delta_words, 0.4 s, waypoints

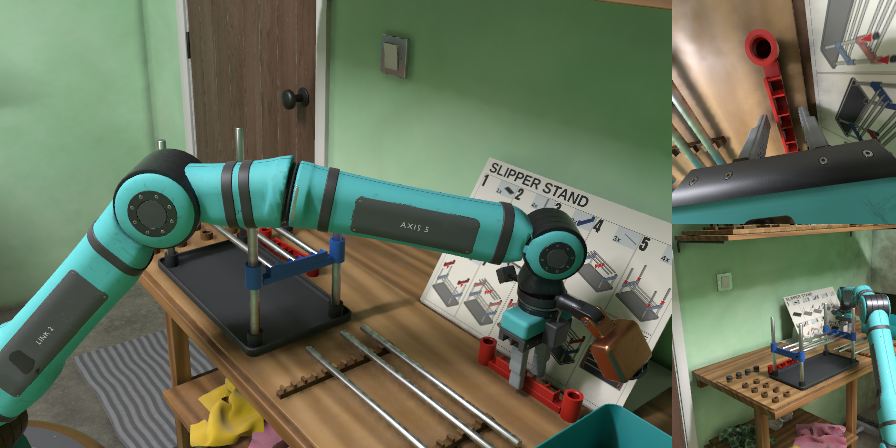R 310 636 854, 0 100 0, 81 0 59, 41. Base. Camera 671, 1 41 91, 100 -2 0

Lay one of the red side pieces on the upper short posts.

R down 9 tipaway 0
